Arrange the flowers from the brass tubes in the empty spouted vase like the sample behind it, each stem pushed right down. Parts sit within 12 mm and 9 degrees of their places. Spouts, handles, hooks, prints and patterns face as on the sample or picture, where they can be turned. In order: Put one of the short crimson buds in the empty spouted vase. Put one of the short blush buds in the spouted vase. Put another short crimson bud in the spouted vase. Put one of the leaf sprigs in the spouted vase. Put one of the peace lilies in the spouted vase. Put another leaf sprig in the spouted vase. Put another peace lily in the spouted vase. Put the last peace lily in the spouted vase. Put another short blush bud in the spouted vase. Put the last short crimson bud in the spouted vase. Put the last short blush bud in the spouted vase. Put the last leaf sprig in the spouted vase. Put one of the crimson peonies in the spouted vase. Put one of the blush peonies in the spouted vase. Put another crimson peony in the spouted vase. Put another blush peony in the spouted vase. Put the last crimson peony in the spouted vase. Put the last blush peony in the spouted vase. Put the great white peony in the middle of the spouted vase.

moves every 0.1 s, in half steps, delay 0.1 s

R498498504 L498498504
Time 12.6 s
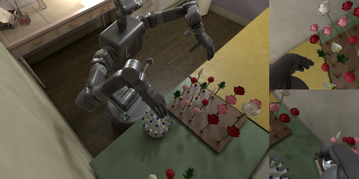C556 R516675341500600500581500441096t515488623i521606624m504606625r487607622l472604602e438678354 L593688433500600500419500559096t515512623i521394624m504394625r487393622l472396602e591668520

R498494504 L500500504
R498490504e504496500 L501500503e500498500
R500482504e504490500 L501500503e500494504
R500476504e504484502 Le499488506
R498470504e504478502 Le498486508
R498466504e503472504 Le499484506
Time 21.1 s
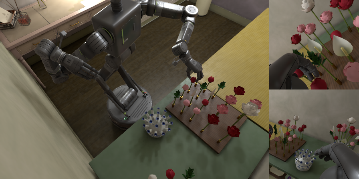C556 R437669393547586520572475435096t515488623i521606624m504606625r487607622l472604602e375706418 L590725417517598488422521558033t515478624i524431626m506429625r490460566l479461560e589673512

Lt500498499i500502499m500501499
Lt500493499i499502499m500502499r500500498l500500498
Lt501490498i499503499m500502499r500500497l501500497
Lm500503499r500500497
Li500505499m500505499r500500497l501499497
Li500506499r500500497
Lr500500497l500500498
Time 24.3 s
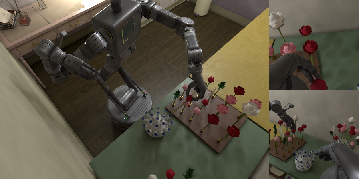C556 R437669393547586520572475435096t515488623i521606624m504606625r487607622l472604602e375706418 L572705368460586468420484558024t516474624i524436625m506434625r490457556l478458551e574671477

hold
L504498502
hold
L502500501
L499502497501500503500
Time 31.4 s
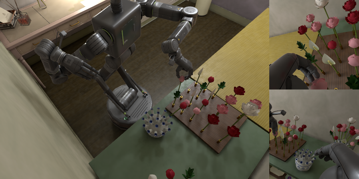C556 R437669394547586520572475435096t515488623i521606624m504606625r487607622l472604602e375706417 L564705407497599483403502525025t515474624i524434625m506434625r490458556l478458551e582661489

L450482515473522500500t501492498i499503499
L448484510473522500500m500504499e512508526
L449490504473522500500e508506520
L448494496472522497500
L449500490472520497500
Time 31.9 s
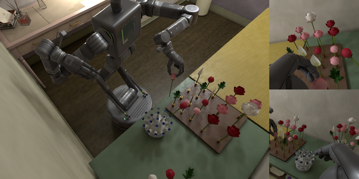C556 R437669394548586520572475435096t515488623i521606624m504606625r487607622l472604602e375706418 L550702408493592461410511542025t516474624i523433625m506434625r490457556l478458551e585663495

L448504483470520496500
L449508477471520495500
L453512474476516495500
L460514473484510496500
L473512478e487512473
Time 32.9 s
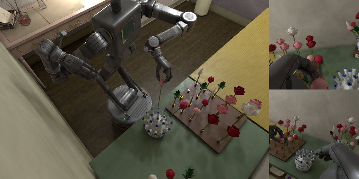C556 R437669394547586520572475435096t515488623i521606624m504606625r487607622l472604602e375706418 L535705400489581443417525551025t516474624i523433625m506434625r490457556l478458551e581671490

L503502499496504503500
L504506497497504505500
L504508497
L503512495
L502514492499500502500
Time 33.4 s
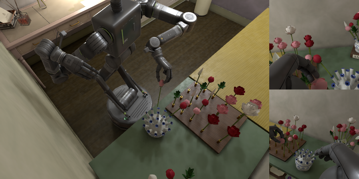C556 R437669394547586520572475435096t515488623i521606624m504606625r487607622l472604602e375706418 L535706399486580441418524552025t516474624i523433625m506434625r490457556l478458551e582673491

L501514489
L501516489
L500520487
L500524482
L501524480t500491498i500505499m499505498e488510483
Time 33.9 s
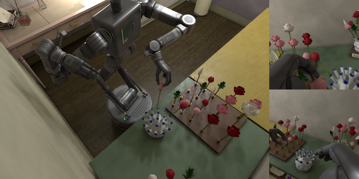C556 R437669394547586520572475435096t515488623i521606624m504606625r487607622l472604602e375706418 L534711395485580441418523552025t516474624i523433625m506434625r490457556l478458551e580677489

L500526482e488508483
L500526482
L499524484
L501516489
L501508494
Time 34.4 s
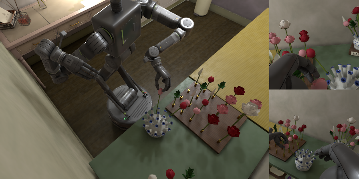C556 R437669393547586520572475435096t515488623i521606624m504606625r487607622l472604602e375706418 L533717391485580441418523552025t515474624i524434625m505435625r490457556l478458551e578679486

hold
hold
hold
L504482513
L508466524
L510458530
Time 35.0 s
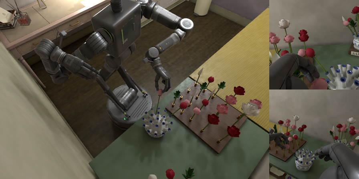C556 R437669393547586520572475435096t515488623i521606624m504606625r487607622l472604602e375706418 L533715392485580441418523552025t515474624i524434625m505435625r490457556l478458551e579679487

L508462529e512472513
L505466525
L507468521
L506474519
L506480514
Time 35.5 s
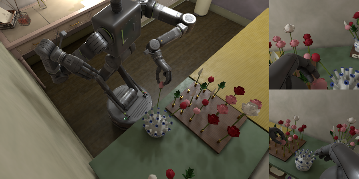C556 R437669394547586520572475435096t515488623i521606624m504606625r487607622l472604602e375706418 L535707399486579441418524552025t515474624i524434625m505435625r490457556l478458551e582674491

L504488509
hold
hold
L503500499
hold
L503500499501498498500
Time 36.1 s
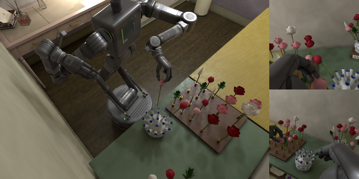C556 R437669393547586520572475435096t515488623i521606624m504606625r487607622l472604602e375706418 L535705400486580441418524552025t515474624i524434625m505435625r490457556l478458551e582673492

L501500498503496495500
L499502497503494490500
L500504496503494490500
L500510491503496495500
L500518487501498498500
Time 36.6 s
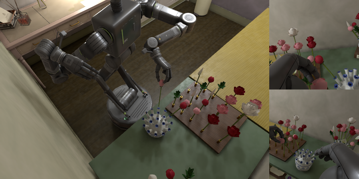C556 R437669393547586520572475435096t515488623i521606624m504606625r487607622l472604602e375706418 L534706399493581442417528549025t515474624i524434625m505435625r490457556l478458551e580672487

L499524484e488508483
L500522487
L501514489
L500512491
L502510492t500489498i500505499m500505499
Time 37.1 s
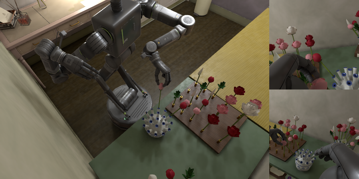C556 R437669394547586520572475435096t515488623i521606624m504606625r487607622l472604602e375706418 L534710396493581442417528549024t515474624i524434625m505435624r490457556l478458551e578674485

Lt500488497i500506498m500506498
hold
Li499506499
Li499505499
L502504501
L502510496
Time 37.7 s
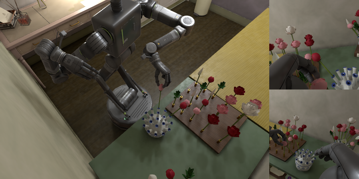C556 R437669394548586520572475435096t515488623i521606624m504606625r487607622l472604602e375706418 L534711395493581442417528549023t514473624i524434625m506435625r490457556l478458551e578675485

L500518491
L499524484
L498528481
L499530479t502489498
L498528481e487512485
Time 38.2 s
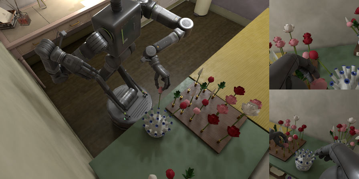C556 R437669394547586520572475435096t515488623i521606624m504606625r487607622l472604602e375706418 L533715392493581442417528549023t514473624i524435625m506435624r490457556l478458551e577678483

L500522487
L501520489
hold
R505500494502500501500 Lt502488497i499505499
hold
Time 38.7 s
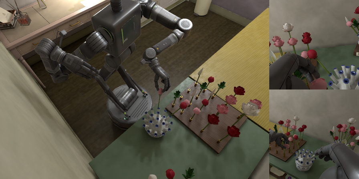C556 R437668394547586520572475435096t515488623i521606624m504606625r487607622l472604602e375706418 L533717391494581442417529549022t515472624i524435625m505435624r490457556l478458551e575679482

hold
hold
L499510497
L503506499500500500500
L503504499
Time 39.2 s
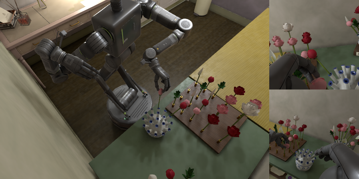C556 R437669394547586520572475435096t515488623i521606624m504606625r487607622l472604602e375705418 L533717391494581442417529548022t515472623i524434625m505435624r490457556l478458551e576679482

L502502501
hold
L502500501
hold
hold
hold
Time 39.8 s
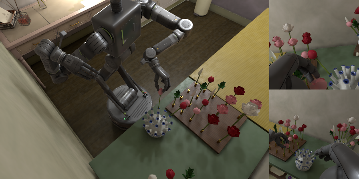C556 R437669393547586520572475435096t515488623i521606624m504606625r487607622l472604602e375705418 L533717391494581442417529549022t515472623i524434625m505435624r490457556l478458551e576679482

L504500502
hold
L505498503
L504496504
L504494504
L503494504t500488497
L503494504
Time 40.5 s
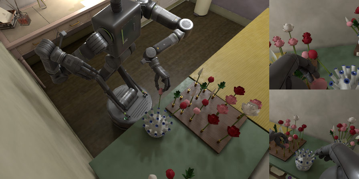C556 R437669393547586520572475435096t515488623i521606624m504606625r487607622l472604602e375705418 L533716391494581442417528549022t515472623i524434625m505435625r490457556l478458551e576679483

hold
hold
hold
L503502499
L502504496
L502506496
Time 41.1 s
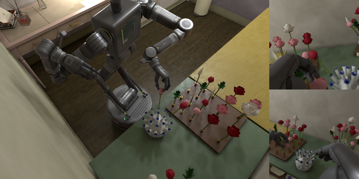C556 R437669393547586520572475435096t515488623i521606624m504606625r487607622l472604602e375705418 L534716392494581442417529548022t515472623i524434625m505435625r490457556l478458551e576678483

L502506496
hold
hold
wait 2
L502506496
L502508496
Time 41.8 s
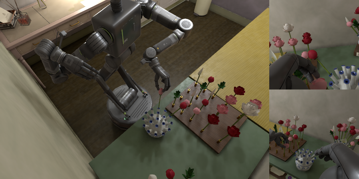C556 R437669394547586520572475435096t515488623i521606624m504606625r487607622l472604602e375705418 L533717391494581442417529549022t515471623i524434625m505435625r490457556l478458551e576679483

L502508496
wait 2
L504504497t501494499i499503499m500503499
L504500502t500501500i500500501m500500501
L504488511i500499500m500499500e504486502
L506474519t500501500i500498500m500498500e508476506
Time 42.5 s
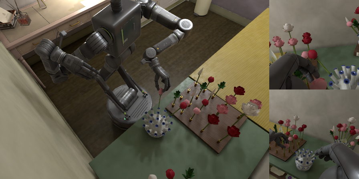C556 R437669393547586520572475435096t515488623i521606624m504606625r487607622l472604602e375705418 L533717391494581442417528549024t514473624i524433626m505434625r490457556l478458551e576678483

L513464527t500502500i500498499m500498499
L522462531t500506500i500494500m500493500r500502502l500501502
L546466532504498500500t500512500i500489500m500488500r500501504l500501503
L572472530510494498500t501511501m501489501r500502507l501503504
L594478527515492496500i500494500l501501505e528462552
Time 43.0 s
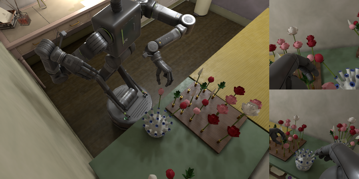C556 R437669394547586520572475435096t515488623i521606624m504606625r487607622l472604602e375705418 L538709397494582442417528548038t514479624i524426625m505426625r490458558l478459552e581674489

L606482526520488496500r500500503e526452551
L610486526524486496500t500501500i500499500r500500502l500500503
L610492526525486495500r500500502
L610496526526486493500l500500502
L612502527526486493500r500500501e507472526
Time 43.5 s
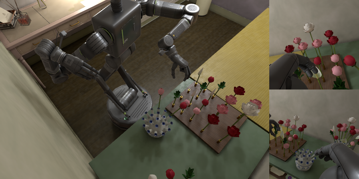C556 R437669393547586520572475435096t515488623i521606624m504606625r487607622l472604602e375705418 L567706405503591459413523544051t515486624i524420625m506420626r490459565l478461558e587663503

L613506525524486492500r500501501e508474520
L611510524525486490500e503482513
L608516525526486488500e501486507
L606520524525488490500
R502498501 L603522522521490490500
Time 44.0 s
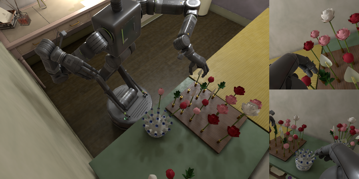C556 R437669393547586520572475435096t515488623i521606624m504606625r487607622l472604602e375705418 L592708412514597480410521538051t515486624i524420625m506420626r490460566l478461559e588659506

L597522522515492492500
L580524520509494496500
L559522516
L533512510
L513504504500500500500
